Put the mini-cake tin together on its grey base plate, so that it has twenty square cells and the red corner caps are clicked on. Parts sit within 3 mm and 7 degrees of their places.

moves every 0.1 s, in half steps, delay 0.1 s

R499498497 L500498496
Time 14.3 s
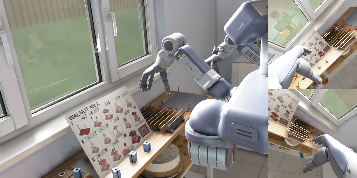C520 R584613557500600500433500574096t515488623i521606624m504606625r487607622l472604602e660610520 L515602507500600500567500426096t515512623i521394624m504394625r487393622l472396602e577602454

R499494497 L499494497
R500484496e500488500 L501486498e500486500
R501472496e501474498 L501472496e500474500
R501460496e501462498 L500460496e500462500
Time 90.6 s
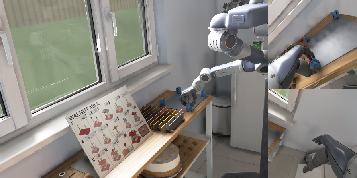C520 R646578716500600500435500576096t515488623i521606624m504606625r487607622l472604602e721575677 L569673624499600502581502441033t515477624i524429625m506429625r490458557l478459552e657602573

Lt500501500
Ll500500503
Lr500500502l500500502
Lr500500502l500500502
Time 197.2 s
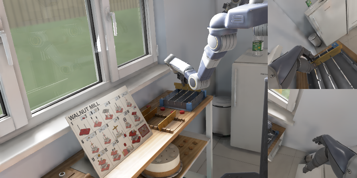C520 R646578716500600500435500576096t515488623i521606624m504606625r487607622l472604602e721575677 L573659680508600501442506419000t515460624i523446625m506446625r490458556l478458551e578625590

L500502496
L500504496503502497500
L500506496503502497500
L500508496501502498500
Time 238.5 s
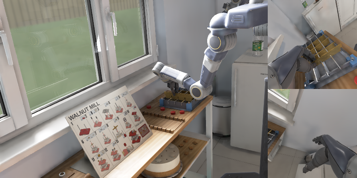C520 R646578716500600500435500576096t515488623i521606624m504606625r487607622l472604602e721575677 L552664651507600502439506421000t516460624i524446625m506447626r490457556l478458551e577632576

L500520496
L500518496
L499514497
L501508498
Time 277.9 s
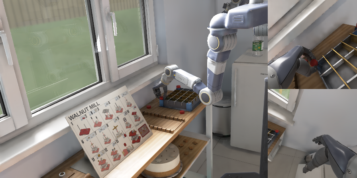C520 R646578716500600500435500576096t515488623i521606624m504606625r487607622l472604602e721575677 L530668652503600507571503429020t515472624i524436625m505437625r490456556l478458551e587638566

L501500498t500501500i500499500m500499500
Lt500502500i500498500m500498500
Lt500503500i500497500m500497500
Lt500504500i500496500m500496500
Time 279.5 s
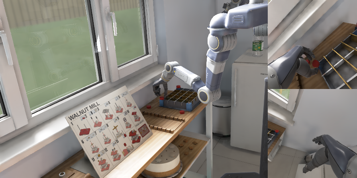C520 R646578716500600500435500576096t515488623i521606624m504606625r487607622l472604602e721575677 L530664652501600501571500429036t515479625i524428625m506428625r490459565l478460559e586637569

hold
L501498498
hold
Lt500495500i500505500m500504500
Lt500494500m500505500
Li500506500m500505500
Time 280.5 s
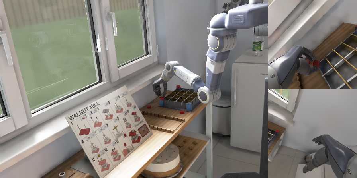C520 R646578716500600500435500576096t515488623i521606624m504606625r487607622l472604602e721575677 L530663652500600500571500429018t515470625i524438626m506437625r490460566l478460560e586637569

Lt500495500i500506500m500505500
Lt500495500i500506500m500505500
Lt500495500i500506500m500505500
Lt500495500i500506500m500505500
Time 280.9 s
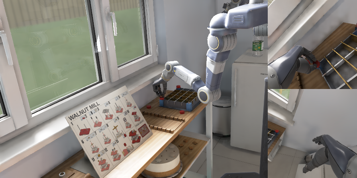C520 R646578716500600500435500576096t515488623i521606624m504606625r487607622l472604602e721575677 L530663652500600500571500429006t515464625i524445626m506443625r490460566l478460560e586637569

Lt500495500m500505500
L499500497t500495500m500505500
L499504497t500495499i499503499m500503499
L501506498t501489496i498505497m500505497r500500498l501500498
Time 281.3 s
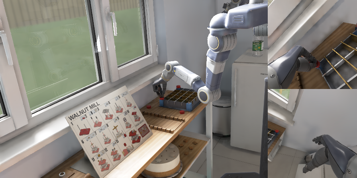C520 R646578716500600500435500576096t515488623i521606624m504606625r487607622l472604602e721575677 L530663652500600500571500429000t515459625i524449626m506448626r490460566l478460560e586637569

L501510498t501487495i498506497m500505497r500500497
L501512498t501491497i499504498m500503498l501499497
L500516496498500499500t501494498m499502499r500500497
L500520496t501488496i499506498m499505498r500500497l500500498
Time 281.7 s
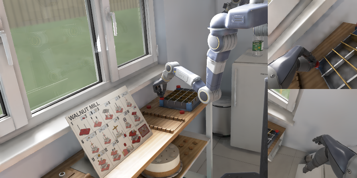C520 R646578716500600500435500576096t515488623i521606624m504606625r487607622l472604602e721575677 L530664652500600501571501429000t515457624i523450625m507450624r490460563l479460557e586637568

L499526497t502484493i498508497m499507497l500500498
L499530497r500500497l500500498
L500532496l500499498
Lr500499497l500499498
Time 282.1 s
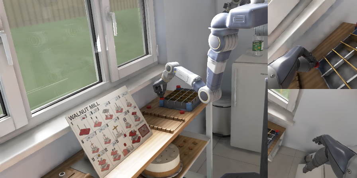C520 R647578716500600500435500576096t515488623i521606624m504606625r487607622l472604602e721575677 L530664652499600501571501429000t515457624i524451625m506451624r491460560l479460555e586637569

Ll500499498
Ll500499498
Lr499499499l500499498
hold
L500530496
L500522496t502484494m500505497r500499499
L500512496
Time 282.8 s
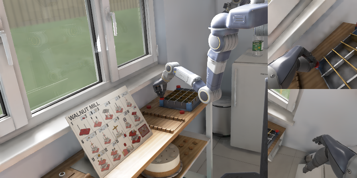C520 R647578716500600500435500576096t515488623i521606624m504606625r487607622l472604602e721575677 L530664652500600501571501429000t514458624i524451625m506451624r490458557l478458551e586637569

L500502496t502485495i498506498r500499499
L500494496t502486495m499505498
L500490496
L501490496t501489496i498506498m499504498
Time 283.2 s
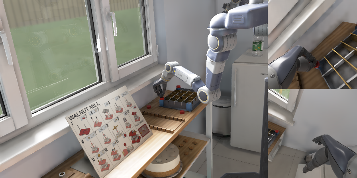C520 R646578716500600500435500576096t515488623i521606624m504606625r487607622l472604602e721575677 L530664652500600500571499429000t515457624i524450625m506450624r490458556l478458551e586637569

Lt501496498i500497500m500498499r500501502l500501501
Lt500511500i501488501m501486501r500502506l501502505
Lt500520500i501479500m500484500
Lt500521501i500482500m500481501l500501504
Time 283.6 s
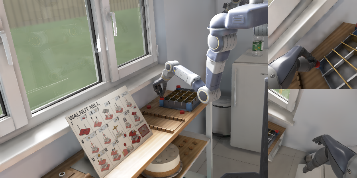C520 R646578716500600500435500576096t515488623i521606624m504606625r487607622l472604602e721575677 L530663652500600500571500429000t515457623i524448626m506447624r490459558l478459552e586637569

L499498497i499487499r500500502
L499498497r500500502l500500502
Lr500500502
Lr500500502
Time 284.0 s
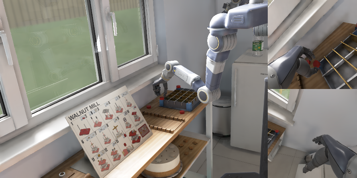C520 R646578716500600500435500576096t515488623i521606624m504606625r487607622l472604602e721575677 L530663652500600500571500429034t515478624i524429626m506428625r490460563l478460557e586637569

Lr500500502l500500501
Lr500500502
L501504498
L501508498l501501501
L500514496
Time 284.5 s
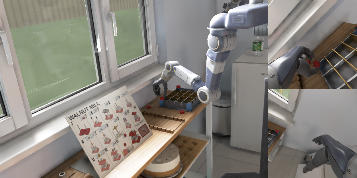C520 R646578716500600500435500576096t515488623i521606624m504606625r487607622l472604602e721575677 L530664652500600500571500429036t515479624i523428626m506428625r490460566l478460558e586637569

L500518496
L499514497
L501508498
L501504498
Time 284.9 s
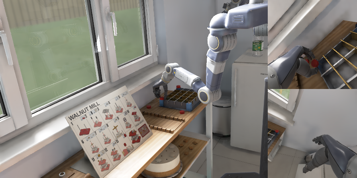C520 R646578716500600500435500576096t515488623i521606624m504606625r487607622l472604602e721575677 L530667652500600500571500429036t515479624i523428626m506428625r490460566l479461559e586637568

hold
hold
Lt500495500i500505500m500504500
Li500506500m500505500
Lt500495500i500506500m500505500
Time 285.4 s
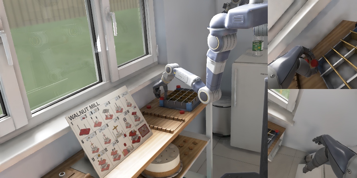C520 R646578716500600500435500576096t515488623i521606624m504606625r487607622l472604602e721575677 L530667652500600500571500429031t515476624i523431626m506430625r490460566l479461559e586637568

Lt500495500i500506500m500505500
Lt500501500i500504500m500505500
Lt500501500i500501500m500505500
Lt500494499i500504499m500501499
Lt501487497i499506498m500502498r500500498l500500498
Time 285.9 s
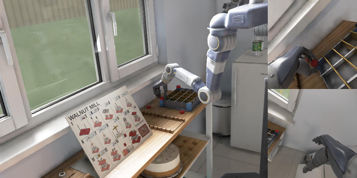C520 R646578716500600500435500576096t515488623i521606624m504606625r487607622l472604602e721575677 L530667652500600500571500429026t515476625i524435626m506435626r490460566l479461559e586637568

Lt501486497m500503498r500500497
L499496497i499506498l501500497
L499494497i499507498m500505498r500500497
L499492497r500500497l501499498
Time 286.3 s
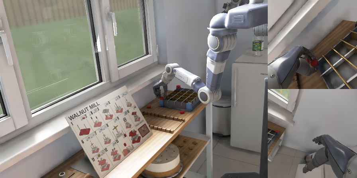C520 R646578716500600500435500576096t515488623i521606624m504606625r487607622l472604602e721575677 L530667652500600500571500429024t515473625i524435626m506435625r490460563l479461557e586637568

L499490497t501487497i499508498m500506498l500500498
Lt501485496i499509498r500500497l500500498
Lm500506498l500500498
Lr500499497l500499498
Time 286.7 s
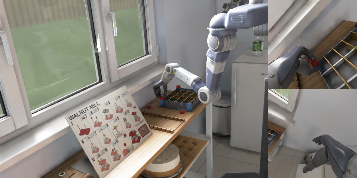C520 R646578716500600500435500576096t515488623i521606624m504606625r487607622l472604602e721575677 L530666652500600500571500429023t516473625i524435626m506435625r490460560l479460554e586637568

Li498509497l500499498
Lt500492498i499504499m500503499
Lt500502501i500499500m500501499r500501501l500501500
Lt500506501i501497501m500499499l500501501
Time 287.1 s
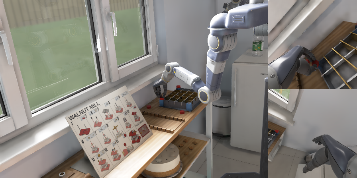C520 R646578716500600500435500576096t515488623i521606624m504606625r487607622l472604602e721575677 L530665652500600500571500429014t516467623i524439625m506437625r490459558l479459552e586637568

Lt500508501i501495500m500497499
Lt500508501i500494500m500495500
Lt500509501i500494500m500495500
Lt500507501
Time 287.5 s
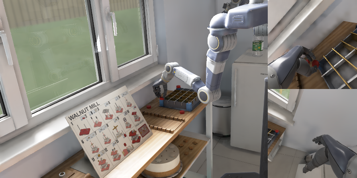C520 R646578716500600500435500576096t515488623i521606624m504606625r487607622l472604602e721575677 L530666652500600500571500429025t516474624i524434625m506433624r490460559l478460553e586637569

Li500497500r500500501l500500501
Lt499500500i500498500m500499501r500500503l500500503
L501502498m500499501
L501508498r500500504l500500503
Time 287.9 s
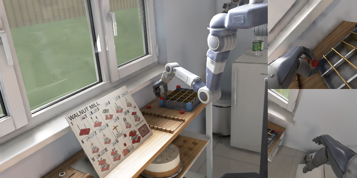C520 R646578716500600500435500576096t515488623i521606624m504606625r487607622l472604602e721575677 L530666652500600500571500429033t515478624i524430625m506431625r490460561l478461555e586637568

L501508498r500499503l500500503
L501506498r500499503l501500502
Lr500500502l501500502
hold
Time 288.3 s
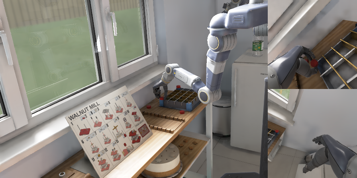C520 R646578716500600500435500576096t515488623i521606624m504606625r487607622l472604602e721575677 L530668652500600500571500429032t515477624i524429625m506430625r491459565l479461558e586637568

Lt500496500i499505500m500504500r500500501l500500501
Lt500495500m500505500
Li500505500m500505500
Lt500501500i500505500m500505500
Li500506500m500500499
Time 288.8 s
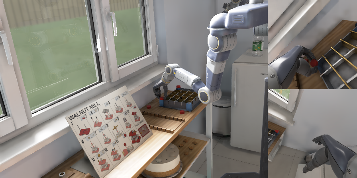C520 R646578716500600500435500576096t515488623i521606624m504606625r487607622l472604602e721575677 L530668652500600500571500429026t515474625i524434626m506434625r491460566l479461559e586637568

L499500497t500495499i499502499m500502499
Lt501486497i499504498m500504498r499500498l500500498
Lt501482496i499505498m500507498r500500497
Lt501487497i499505499m500505499l501500497
